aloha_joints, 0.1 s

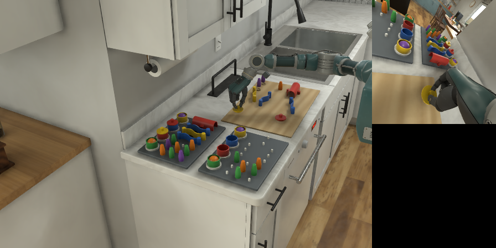R joints 75 40 -73 68 99 -61 -39, 665 -146 64, 1 0 -100, 50 87 1, 3, tips 15 35 124, 16 60 125, 7 44 69, -10 40 61, -21 40 55. Torso joints 736. Base. Camera -31 1332 955, 48 -71 -52, -84 -53 -5
[1.304, 0.692, -1.282, 1.193, 1.720, -1.061, -0.677, 0.03, 0.015, 0.035, 0.124, 0.016, 0.060, 0.125, 0.007, 0.044, 0.069, -0.010, 0.040, 0.061, -0.021, 0.040, 0.055, 0.736, 0.000, 0.000, 0.000]

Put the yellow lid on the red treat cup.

[1.365, 0.672, -1.326, 1.294, 1.684, -1.053, -0.526, 0.00, 0.016, 0.045, 0.121, 0.017, 0.052, 0.122, 0.007, 0.044, 0.067, -0.010, 0.040, 0.059, -0.021, 0.040, 0.054, 0.736, 0.000, 0.000, 0.000]
